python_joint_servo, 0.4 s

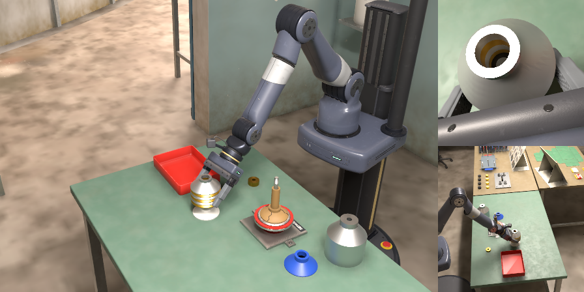R joints 4 50 93 0 -8 0, 658 -37 61, 71 -5 -71, -7 -100 0, 87. Torso joints 471. Camera 1508 890 990, -60 -61 -52, -72 70 0
arm.servo_j([0.062, 0.871, 1.615, 0.005, -0.133, 0.000])
arm.gripper.move(0.087)
torso.move(0.471)

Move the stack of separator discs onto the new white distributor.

arm.servo_j([0.061, 0.880, 1.617, 0.014, -0.145, -0.008])
arm.gripper.move(0.077)
